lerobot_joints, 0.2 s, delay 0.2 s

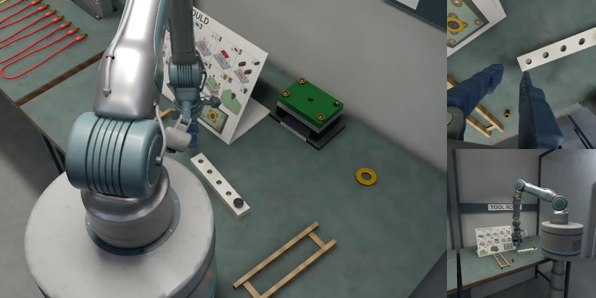R joints -35 60 118 -12 5 -87, 366 229 90, -5 -5 -100, -72 -69 7, 35. Torso joints 438. Base. Camera -178 -449 1156, 43 44 -79, 71 -70 0
{"j1.pos": -35.0, "j2.pos": 60.1, "j3.pos": 118.5, "j4.pos": -11.7, "j5.pos": 5.3, "j6.pos": -87.3, "grip.pos": 38, "t1.pos": 438.3, "forward.pos": 0.0, "left.pos": 0.0, "turn_left.pos": 0.0}

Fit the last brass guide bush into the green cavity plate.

{"j1.pos": -48.9, "j2.pos": 63.2, "j3.pos": 118.1, "j4.pos": 0.1, "j5.pos": 3.6, "j6.pos": -86.7, "grip.pos": 38, "t1.pos": 438.3, "forward.pos": 0.0, "left.pos": 0.0, "turn_left.pos": 0.0}
